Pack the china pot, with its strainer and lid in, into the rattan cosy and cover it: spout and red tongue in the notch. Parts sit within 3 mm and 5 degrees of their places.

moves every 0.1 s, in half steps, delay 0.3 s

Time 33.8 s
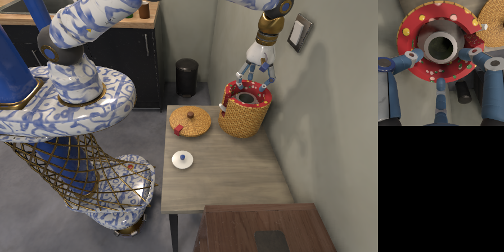C547 R559597394501600501423500564064t500460647i535520647m465520647e479522379

R425490447493506455500t500503499i497498499m504498499
R421496446494506453500t500506498i492495497m508495497
R418506443495506457500t500503500i497498500m503498500
R414516438492506463500t500503500i497498500m503498500
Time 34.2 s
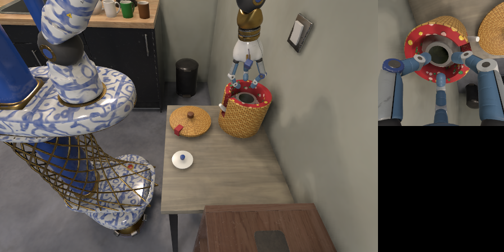C547 R549591386524597497428520566036t500475647i523513647m477513647e463503375

R419526444494506476500t500504499i494497498m506497498
R428534450495506486500t500500501i499500500m501500500
R431544450494508497500t500498501i502501501m498501501
R432554454494508508500t500498501
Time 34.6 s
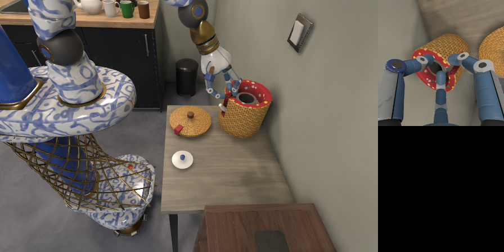C547 R532593373552585490441544568027t500478646i519511646m481510646e439488379

R433564453491510517500i502501501
R438568449491512522500
R440568452489512527500
R438572452491512528500
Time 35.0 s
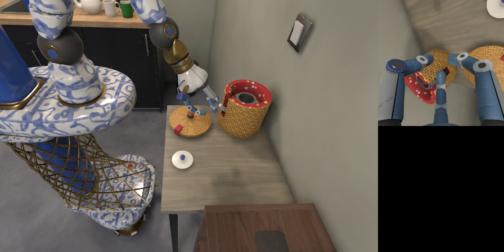C547 R517603362552584485445547569028t500478647i519511646m481511646e435486386

R445572456491510525500
R454572461492508521500
R470562471495506515500
R488548481497504508500
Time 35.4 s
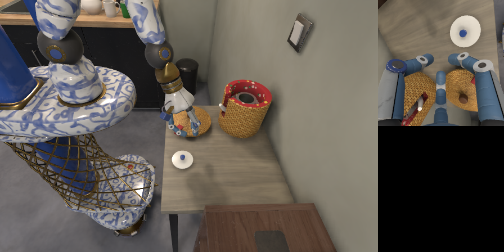C547 R503619352534591476442541571028t500478647i519511646m481511646e446491390

R496528490
R500510497
hold
hold
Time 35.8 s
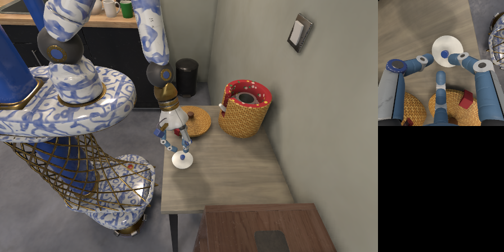C547 R498631346524593472441537572028t500478647i519511646m481511646e460499393

R501516499
R504532496499500499500
R507538493
R507536493
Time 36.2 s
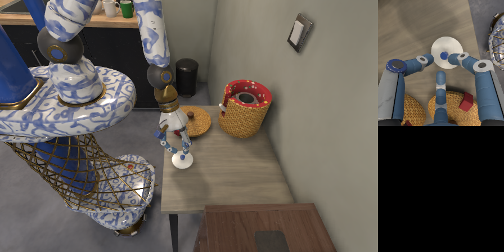C547 R498632346525593472441538572028t500478647i519511646m481511646e461501394

R504528493
R502520496
hold
hold
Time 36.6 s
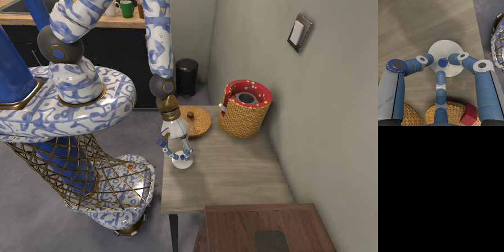C547 R499640345525592471441538571028t500478647i519511646m481511646e470509398

R501504499m500502501
Ri501502501
Rt500503500i499501501m501501501
Rt500505500i497500501m504499501
Rt500505500
Rt500505500i496499500m504499500
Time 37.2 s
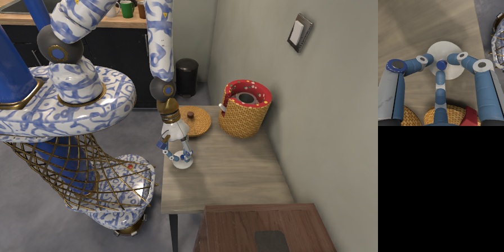C547 R499641345525592471441538571027t500478647i519510646m481510646e472511399

Rt500505500i496499500m505499500
Rt500505500m504499500
Rt500500499i501502501m502501501
Rt500503498i497500499m503500498
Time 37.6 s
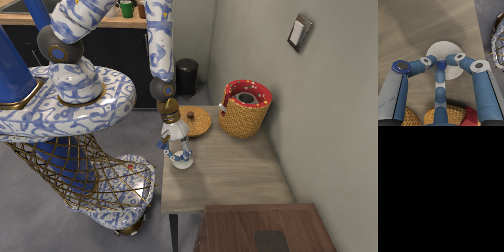C547 R499641345525592471441538571018t500483647i516508646m484507646e472511399

Rt500506496i492497496m507497496
Rt500509496i489495495m510495495
hold
hold
Rt500507497i491496496
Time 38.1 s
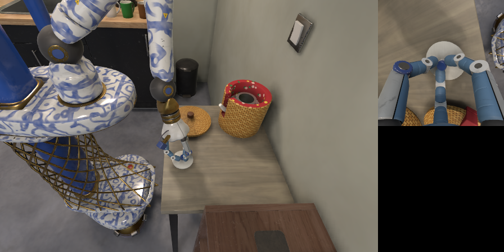C547 R500642344525592471441538571013t500486646i514507645m487506645e472512399

R500498500
R500494500
R500488500
R500480500
R500470500
R500468500
R500480500
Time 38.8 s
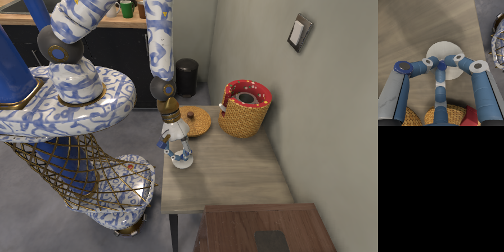C547 R500641344525592471441538571013t500487646i514507645m487506646e471510398

hold
hold
hold
R503478503
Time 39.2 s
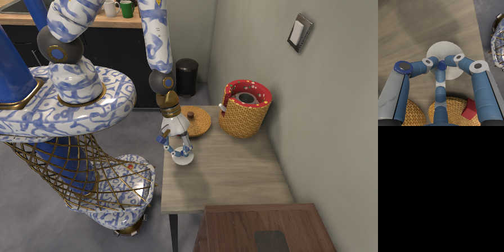C547 R500635344525592471441538571013t500487646i514507645m487506646e466505395

R508456509500496500500
R522442520500490503500
R540434534500484503500
R554428540500478503500
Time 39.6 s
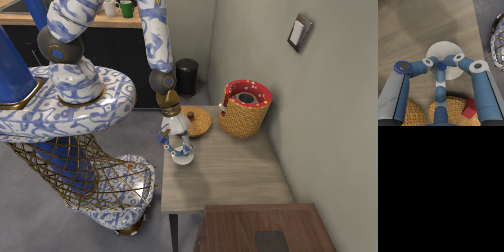C547 R500633345525592471441538571013t500487646i514507645m487506646e464503394

R555430544500476503500
R558432547501476501500i490495495m510496495
R561432550503476503500
R561434550503476503500
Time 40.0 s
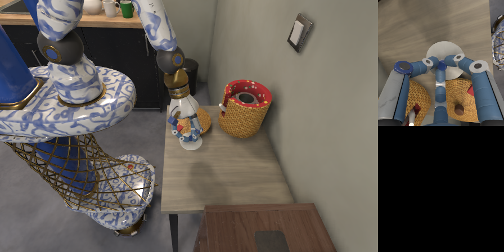C547 R508619351526593473433538564013t500487646i514507645m487506646e449493382

R562436551501474501500
R564442553500474500500
R566452555500476500500
R572466558500476500500
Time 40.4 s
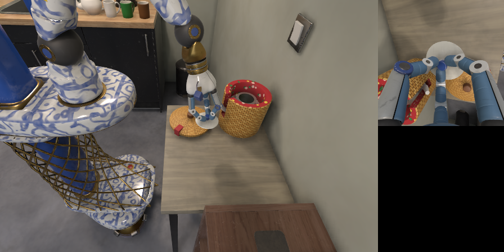C547 R520605361529593478422536552013t500487646i514507645m487507646e443490378

R576478563500476500500
R578492564500476500500
R576504563500478497500
R572512561500480497500
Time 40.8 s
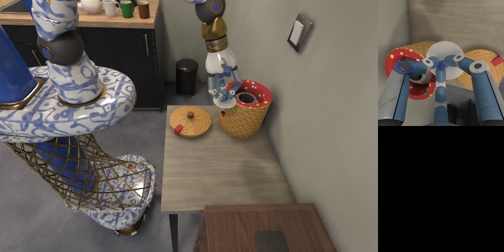C547 R535594374531594484414535536013t500487646i514507645m487507646e447492377

R565518554500484497500
R549520539500488497500
R530520526500492497500
R514512512t500505498m510495495
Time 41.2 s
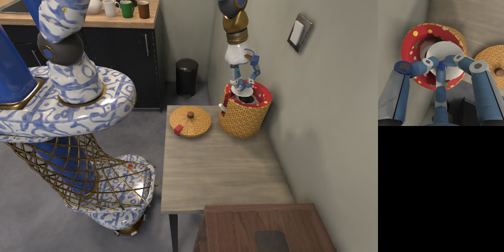C547 R551594388533594489409535521013t500487646i514507645m487507646e459500378

hold
R500498500
hold
hold
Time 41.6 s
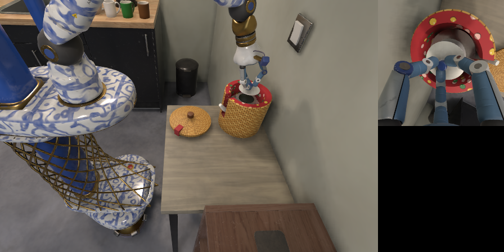C547 R559598394534593491408536515013t500487646i514507645m487507646e466505380

hold
R499516499
R499534499501500499500
R499540499
R499536499
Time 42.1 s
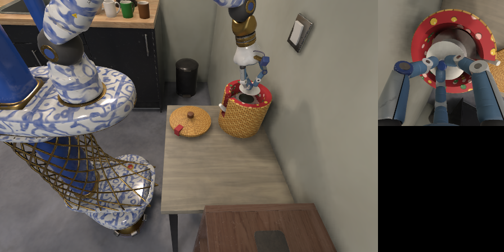C547 R559598394535593491408536516013t500487646i514507645m487507646e466505380

R499528501
R500520500
R500510500
hold
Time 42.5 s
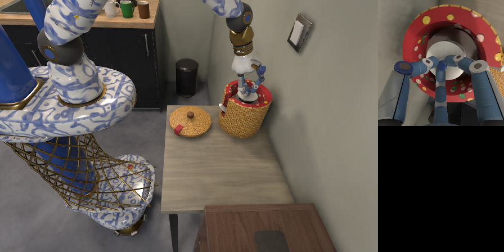C547 R559606394536593491408537516013t500487646i514507645m487507646e468507380

hold
Rt500504498i492496496m508496496
Rt500501500i497499499m503499499
Rt500499500i501500500m499500500
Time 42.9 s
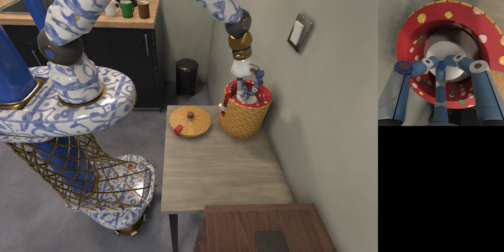C547 R559608394536593491408537516013t500487646i514507645m487506646e469508380

Rt500499500i501501500m499501500
Rt500498500i501501500m498501500
Rt500498500i502501500m498501500
Rt500493500i505503500m495503500
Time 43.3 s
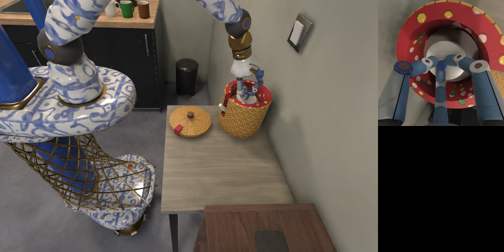C547 R559608394536593491408537516016t500485646i516508646m486507646e469508380

Rt500488500i509506500m491506500
hold
Ri504503500
Rt500498500i501501501m496503501
Ri500501501m497503501
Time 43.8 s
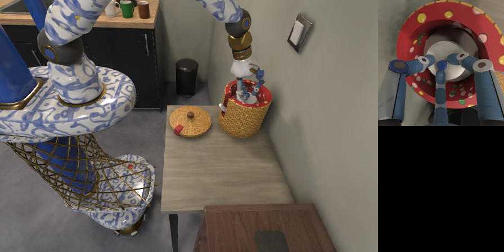C547 R559608394536593491408537516029t500478646i521511646m481510646e469508380

Rm497503501
R500498500m497503501
R500494500m497503501
R497488500
R497478500m501500500
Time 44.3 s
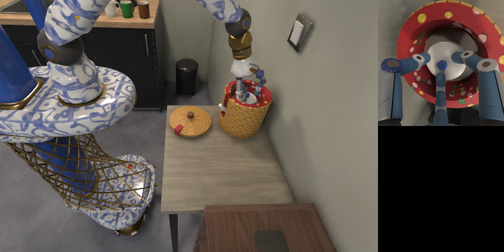C547 R559608394536593491408537516040t500472646i525514647m476513646e469508380

R496460501m501499500
R492446500501500499500
R472444499503498492500m501499500
R448450497505496482500
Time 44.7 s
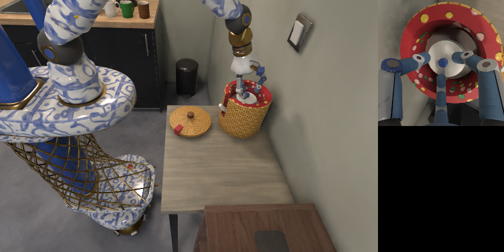C547 R559605394536593491408537516042t500472646i525514647m474516647e468507380

R418468495508494470500
R397490493508492468500
R391516496507492485500
R395538497506494506500
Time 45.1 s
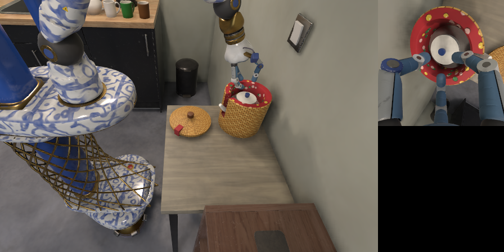C547 R551593394545589495412546515041t500472646i525514647m475515647e457498379

R411556493501496527500
R421566495499496542500
R432570498499496551500e545522463
R442570500497496552500e559532469
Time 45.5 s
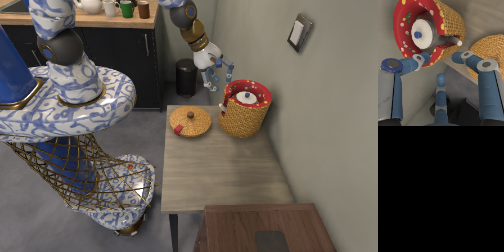C547 R529597393552585501415552513041t500472646i525514647m475515647e438488383

R446574501499496551500
R452574499499496545500
R469562499498498530500
R484548501498500516500
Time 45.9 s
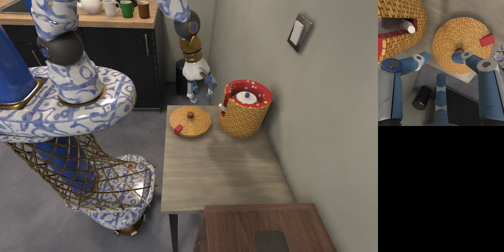C547 R513613392519598500402519510041t500472646i525514647m475515647e446492376

R494526500
hold
hold
hold
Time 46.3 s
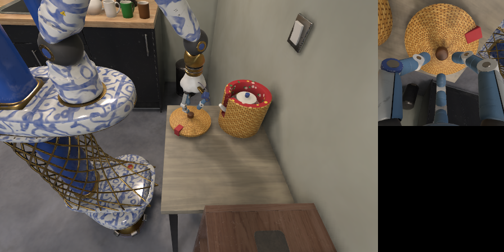C547 R507625392501600500400501509041t500472646i525514647m475514647e458500372

R499516501
R499532501
R499538501501500499500
R499536501
R499528501
